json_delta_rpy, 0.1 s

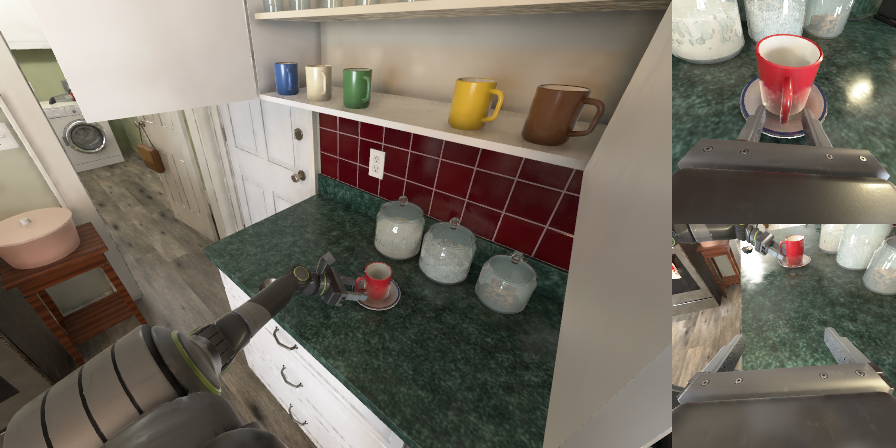R 502 -118 135, 16 88 -45, 98 -18 0, 110. L 611 425 36, 77 -45 -45, -50 -86 0, 50. Camera 120 62 678, 61 57 -55, 68 -73 0

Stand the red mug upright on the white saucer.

{}
